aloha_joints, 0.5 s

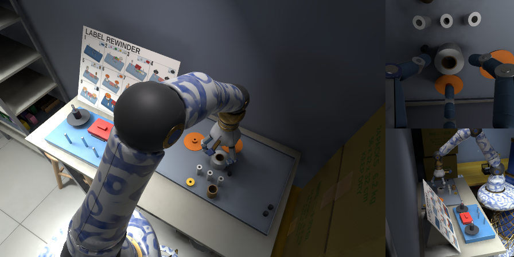R joints 44 26 11 104 -6 51 -64, 426 -258 77, -1 0 -100, 83 55 0, 69, tips 0 -43 147, 37 21 147, -37 21 147. Torso joints 506. Camera -12 -192 756, 61 5 -79, 12 -99 4
[0.762, 0.445, 0.186, 1.817, -0.103, 0.895, -1.115, 0.48, 0.000, -0.043, 0.147, 0.037, 0.021, 0.147, -0.037, 0.021, 0.147, 0.506]

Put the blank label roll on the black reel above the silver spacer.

[0.758, 0.454, 0.182, 1.829, -0.109, 0.868, -1.109, 0.48, 0.000, -0.043, 0.147, 0.037, 0.022, 0.147, -0.037, 0.021, 0.147, 0.506]
